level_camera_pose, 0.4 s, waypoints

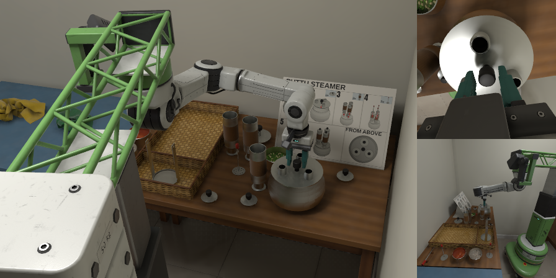R 213 1084 1328, 0 100 0, 93 0 -36, 40. Base. Camera 1249, -5 59 81, 100 8 0
R553771582500600500593500464040 B500500500

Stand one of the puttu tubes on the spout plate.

R549760589500600500596500471079
